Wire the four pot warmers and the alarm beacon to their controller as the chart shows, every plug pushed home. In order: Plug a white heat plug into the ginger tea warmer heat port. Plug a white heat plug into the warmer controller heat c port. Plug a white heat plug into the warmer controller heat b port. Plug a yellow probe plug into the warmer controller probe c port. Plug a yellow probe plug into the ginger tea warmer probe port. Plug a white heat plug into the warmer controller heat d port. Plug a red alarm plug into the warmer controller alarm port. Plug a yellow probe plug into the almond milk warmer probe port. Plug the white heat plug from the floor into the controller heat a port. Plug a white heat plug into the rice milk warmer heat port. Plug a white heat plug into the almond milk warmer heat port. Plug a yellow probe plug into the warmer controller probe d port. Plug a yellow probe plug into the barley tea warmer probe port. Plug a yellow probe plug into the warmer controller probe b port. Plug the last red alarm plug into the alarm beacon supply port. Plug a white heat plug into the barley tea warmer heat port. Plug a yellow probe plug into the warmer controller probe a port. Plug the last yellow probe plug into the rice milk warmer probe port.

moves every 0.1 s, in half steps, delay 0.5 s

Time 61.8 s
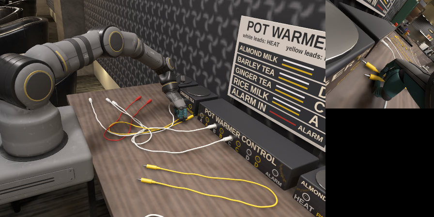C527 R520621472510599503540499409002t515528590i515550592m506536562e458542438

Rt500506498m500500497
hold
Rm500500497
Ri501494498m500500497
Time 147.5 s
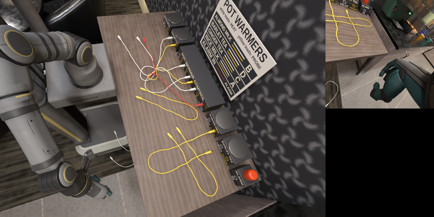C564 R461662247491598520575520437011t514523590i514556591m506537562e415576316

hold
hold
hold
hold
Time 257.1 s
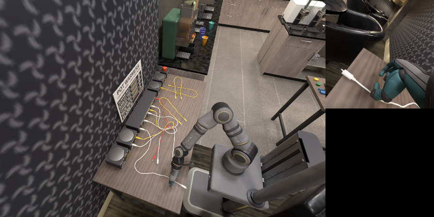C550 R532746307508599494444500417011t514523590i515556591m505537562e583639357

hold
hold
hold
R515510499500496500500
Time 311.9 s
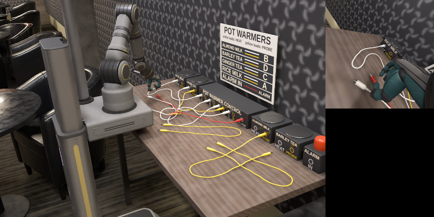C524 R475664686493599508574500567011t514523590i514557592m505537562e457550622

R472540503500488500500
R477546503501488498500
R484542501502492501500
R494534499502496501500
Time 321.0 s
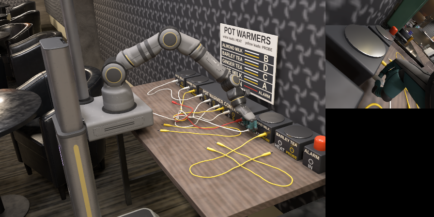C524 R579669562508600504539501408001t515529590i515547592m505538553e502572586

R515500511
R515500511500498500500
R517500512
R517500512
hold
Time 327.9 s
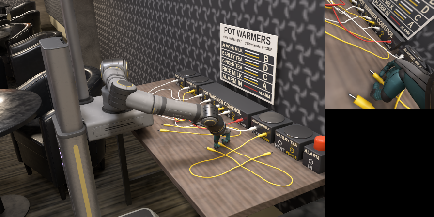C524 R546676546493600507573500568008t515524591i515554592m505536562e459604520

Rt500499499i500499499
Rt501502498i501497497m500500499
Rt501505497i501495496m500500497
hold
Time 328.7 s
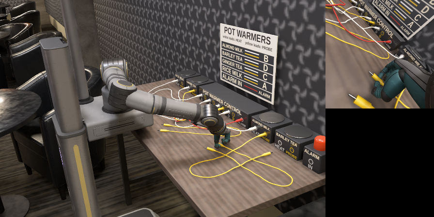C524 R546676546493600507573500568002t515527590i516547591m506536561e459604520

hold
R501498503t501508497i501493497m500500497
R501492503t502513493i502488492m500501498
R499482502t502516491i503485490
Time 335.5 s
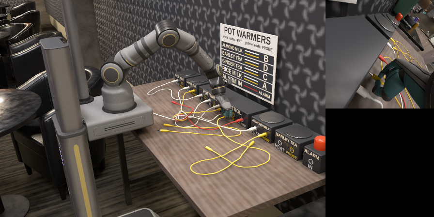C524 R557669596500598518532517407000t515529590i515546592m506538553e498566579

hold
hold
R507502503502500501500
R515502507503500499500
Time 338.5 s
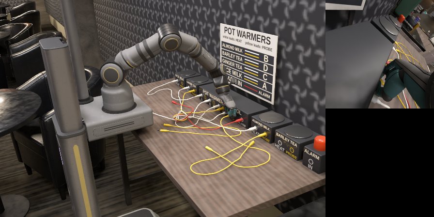C524 R564669600500598519532518407000t513530590i515546592m506538553e501571581

Rt499499500
Rt500498500i500501500
R499500502t500497500i500501499
Rt500494500i499506499m500500501
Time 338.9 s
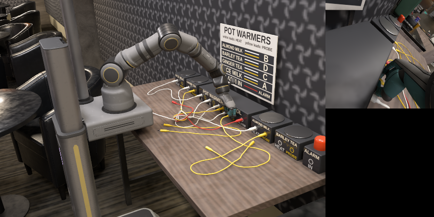C524 R564669600500598519532518407000t514529590i515546592m506538553e501570581

Rt500495501i499507499m500499505
Rt501497500i499507499m500499506
Ri500502500m500499506
R500498500t501499500m500500505
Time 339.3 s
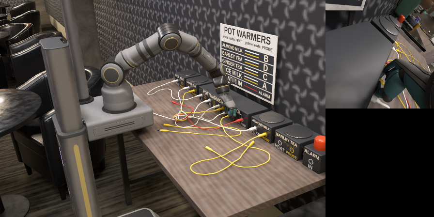C524 R564669600500598519532518407003t513528590i515549593m506538553e501570581

R498486499
R496470498t501498500i500501500
R489456495t500499500i500501500e482472487
R484450491500498500500t500501500
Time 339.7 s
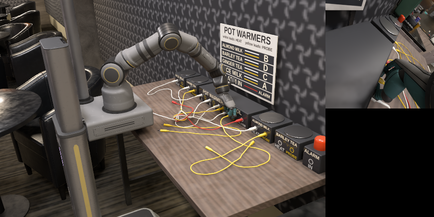C524 R564669600500598519532518407011t514523590i514556591m506536559e501570581

R480458486500488500500t500501500
R477470478498474499500
R471478463496456498500
R468480444497442497500
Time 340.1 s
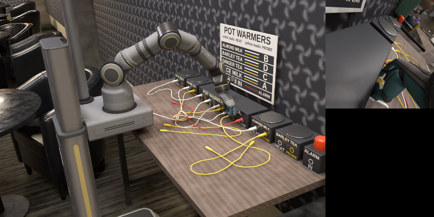C524 R563665600500598519532518407012t515522590i515556592m506537562e499567580

R467482432497434497500
R469486427497432497500e440456458
R473490424497434497500e444464459
R474494422498434495500e448472461
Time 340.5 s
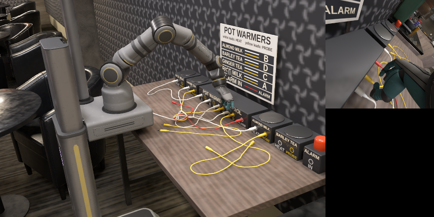C524 R559659597499598518542517411011t515523590i515557592m506537562e493559577

R476496421498432495500
R476498421500432496500
R479502425502436496500
R482504428502440496500
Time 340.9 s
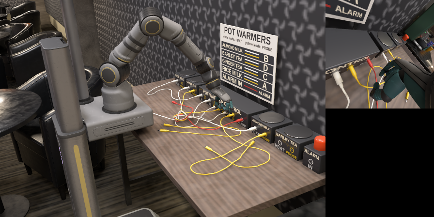C524 R553655583494599514578513439011t515523590i515557592m506537562e481550569

R484506429500438496500
R486504425501434494500
R485502421503432493500
R485504421506432492500
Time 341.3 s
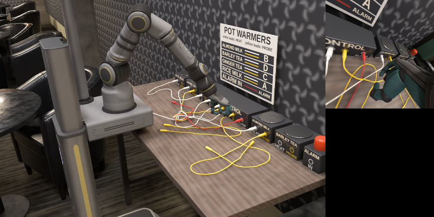C524 R548655570492599510596511473011t515523590i515557592m506537562e473548561

R486510425505430494500
R488518431504430495500
R488524440504432495500e498616475
R490528449503434497500
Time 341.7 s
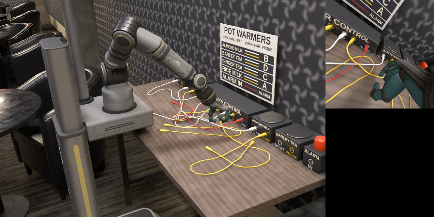C524 R545656555491599507598508518011t515523590i515557592m506537562e459566530

R493528466503446497500
R498526481501462498500
R501516494501478498500
hold
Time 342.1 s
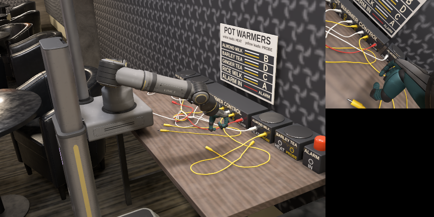C524 R542659541492599507581503558011t515523590i515557592m506537562e451592519

hold
hold
R491508505499506502500
R481514507499512502500
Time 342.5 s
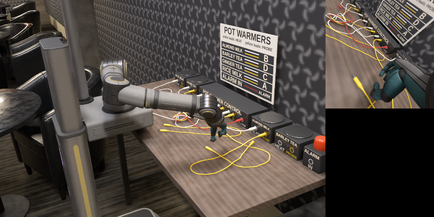C524 R541663536492599507564500577011t515523590i515557592m506537562e455601519

R472524509497524501500
R468528512498532499500
R470532513500532500500
R478534510500526500500e466504498
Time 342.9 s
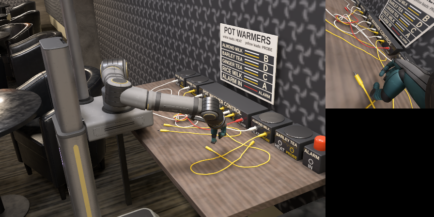C524 R541664536492599507562500579011t515523590i515557592m506537562e455601519

R489534506e483514499
R497530503500506500500e494516499
R500524500e504510500
R502516501
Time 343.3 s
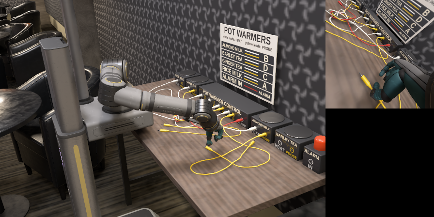C524 R536669538493599507575501566011t515523590i515557592m506537562e447599518

hold
hold
hold
Rt500505500i500495500
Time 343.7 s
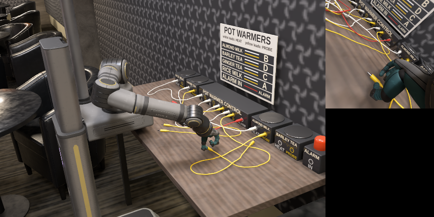C524 R534675539493599508579501561011t515523590i515557592m506537562e445602518

hold
Rt500504500i500495500
Ri501495500
Rt500501500i501495500
Rt500501500i501495500
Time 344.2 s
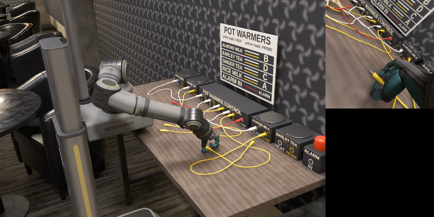C524 R534676539493599508579501561010t515523590i515556592m506537562e445602518

Rt500498500i500499500
Rt500500499i500498498
Rt500503498i500496497m500500498
Rt501506497i501495497m500500497
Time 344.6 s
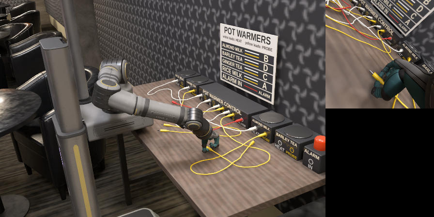C524 R534676539493599507579501561003t515527590i515550592m506537562e445602518

hold
Rt501506498i501495498m500500497
hold
Rm500500497
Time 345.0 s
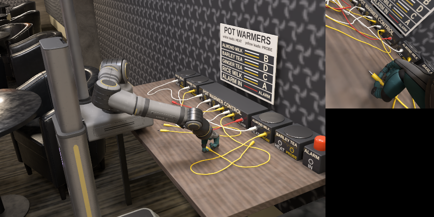C524 R534676539493599507579501561003t515527590i515547591m506537562e445602518

Rt501506498i501494498
Rm500500497
hold
hold
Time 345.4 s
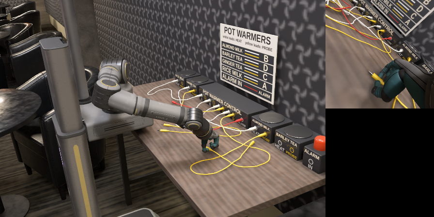C524 R534676539493599508579501561001t515528590i516547591m506537558e445602518

R502492501t501510495i502490494m500501499
R502482501t502516492i503486490
R502462501t502516491i504485489m500501499
R504446500500506500500t502517491
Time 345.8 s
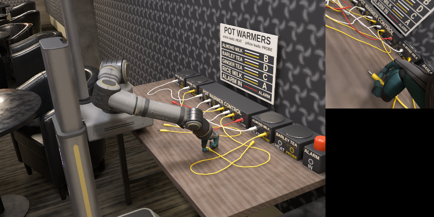C524 R534676539493599508579501561001t515528590i516546592m506537555e445602518

R511438496500526500500i503485490m500500499
R519442493500548500500
R526450490500562500500e496420514
R534462489500568500500e512412521
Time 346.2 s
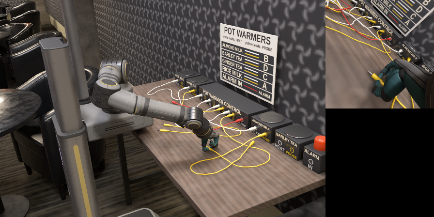C524 R534674539493599507579501561000t515529590i516546592m506538554e445600518

R539472487500568500500
R543478487500568500500
R547484484500568500500
R549490483500568500500
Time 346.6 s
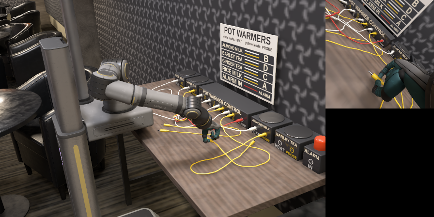C524 R536663538494599508590501544000t515529590i516546592m506538553e443588519

R550492481501566498500
R551492479499564497500
R554492478498562499500
R559490476496562498500
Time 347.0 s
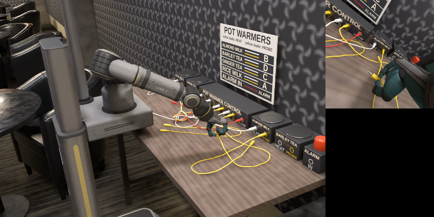C524 R544658535498599510600502497000t514530590i516546592m506538553e453569528

R560498474498564499500e583512593
R562508475496566498500e574530564
R559522476497566501500e567546541
R554532478497564501500e565556532
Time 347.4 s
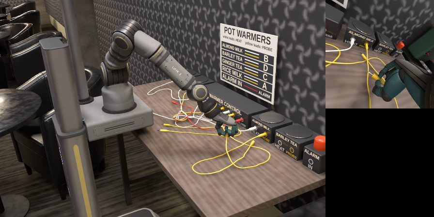C524 R554657532503599511591502458000t514530590i516546592m506538553e475555550

R540536485497554501500e554556522
R523536493497540501500
R510526498497524501500
R503514499
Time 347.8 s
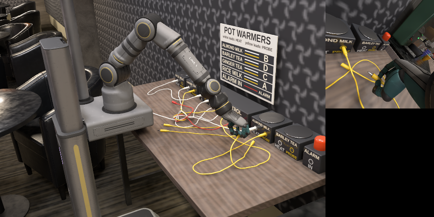C524 R565658527508599508566501425000t514530590i516546592m506538553e488559563

hold
hold
hold
B500499500
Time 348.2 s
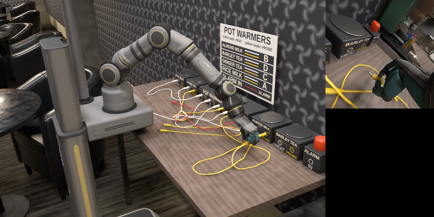C524 R571664525510599506544501410000t514530590i516546592m506538553e496567566

B502490500
B506476500
Rt504516492i503484489 B509463500
B510457500
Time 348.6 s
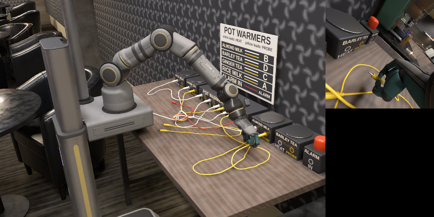C524 R571665525510599505542500409000t514530590i516546592m506538553e497568566

B509460500
B506472500
R498498504500502500500
hold
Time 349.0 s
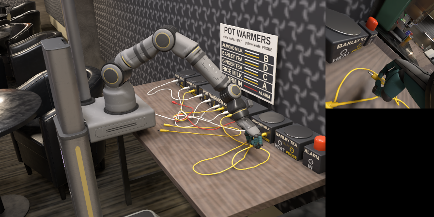C524 R578665516509599505542500409000t515530590i516546592m506538553e502568559

hold
hold
hold
hold
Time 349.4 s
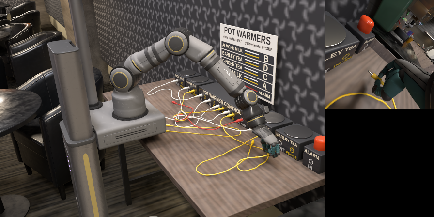C524 R584665507509599505542501409000t515530590i516546592m506538553e510568549

R499498502
hold
hold
R502500501
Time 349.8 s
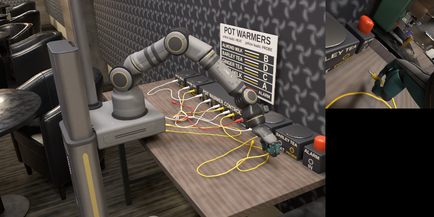C524 R584665508509599505541501409000t515530590i516546592m506538553e510568549

R515506507
R529512513
R546518521
R555520523
R555516525498500499500
R546510521
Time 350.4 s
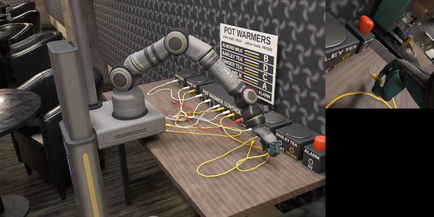C524 R584665508509599505541501409000t515530590i516546592m506538553e510568549

R533504515
R522500510
R515500507
R511498505
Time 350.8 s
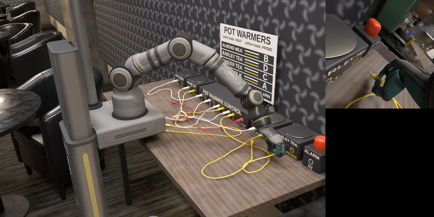C524 R593669512509599505541501409000t515530590i516546592m506538553e514576550

R508500506
R506500505
hold
hold
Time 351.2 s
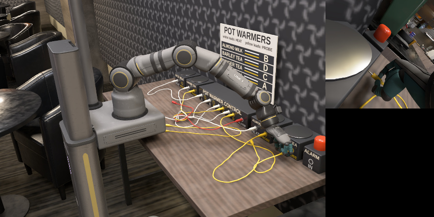C524 R598669514509599504541500409000t515530590i516546592m506538553e516581550

hold
R508498506
R514498508
R517498512
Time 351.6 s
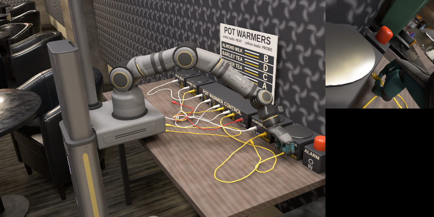C524 R599669515509599504541500409000t515530590i516546592m506538553e516582551

R517500512
R517500512
R517500512
hold
R512500512
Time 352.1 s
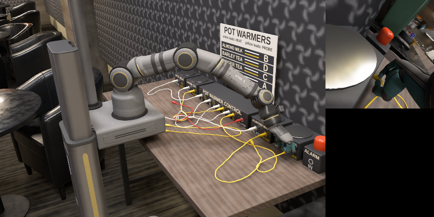C524 R600669515509599504541500409000t514530590i516546592m506538553e517583551

hold
hold
R504500506
R500500504t503512494i503487491
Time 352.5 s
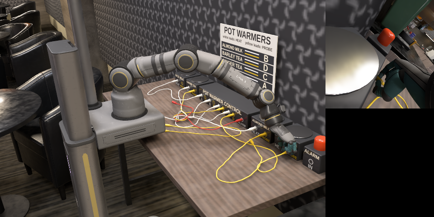C524 R602669516510599504541500409000t514530590i515546592m506538553e517584551

R500500504t501504498i501495497
R500500504500500500500t500499500i500501500
Rt500498500
Rt500498500i500501500
Rt500497500i500501499
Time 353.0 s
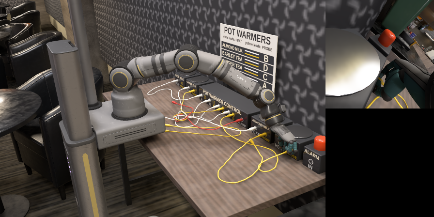C524 R602669516510599504541500409000t514530590i515546592m506538553e517584551

Rt499494501i499506499m500500501
Rt500496500i499507498m500499505
Rt500498500m500500505
Rt501500500i500501500m500500505
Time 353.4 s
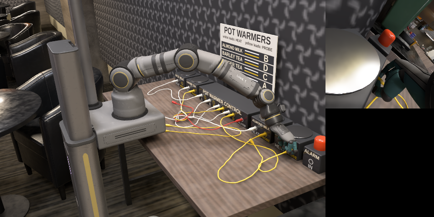C524 R602669516510599504541500409003t514528590i515549593m506538553e517584551

R500498500m500500505
R498484499
R496470498t500499500i500501500
R489456495m499500501
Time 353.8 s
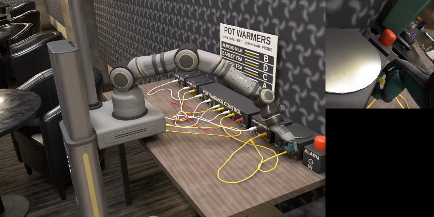C524 R602669517510599504541500409010t514524590i514556591m506537557e517584551

R482450492500498500500t500499500
R469452490500490500500m500500501
R454458490500476500500
R437468498500456500500e445418477
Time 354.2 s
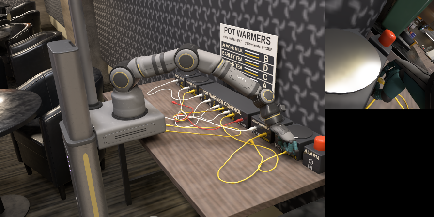C524 R602668517510599504541500409010t514524590i515555592m506537561e517582551

R422474508502440501500
R420488521501430503500
R426502528501428503500
R438522531500430500500
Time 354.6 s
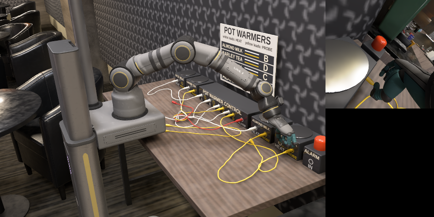C524 R598659515510599504544500410011t514523590i514557592m505537562e512571551

R450536528502434501500
R468542523502448501500
R482538510502466501500
R493526506
